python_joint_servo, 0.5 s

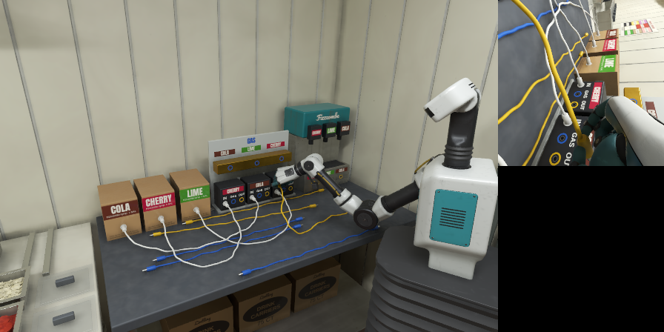R joints 42 5 90 16 -73 -65, 684 -254 128, 56 -37 -74, 59 81 5, 3, tips 18 34 106, 18 58 108, 7 46 62, -10 43 55, -22 42 51. Torso joints 297. Base. Camera 75 1001 753, 49 -80 -35, -85 -52 0
arm.servo_j([0.735, 0.082, 1.577, 0.282, -1.282, -1.140])
arm.gripper.move(0.003)
arm.move_thumb(0.018, 0.034, 0.106)
arm.move_index(0.018, 0.058, 0.108)
arm.move_middle(0.007, 0.046, 0.062)
arm.move_ring(-0.010, 0.043, 0.055)
arm.move_little(-0.022, 0.042, 0.051)
torso.move(0.297)
base.move(0.000, 0.000, 0.000)

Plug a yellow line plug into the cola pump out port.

arm.servo_j([0.810, 0.127, 1.216, 0.434, -1.086, -1.349])
arm.gripper.move(0.000)
arm.move_thumb(0.020, 0.049, 0.099)
arm.move_index(0.022, 0.043, 0.098)
arm.move_ring(-0.011, 0.043, 0.056)
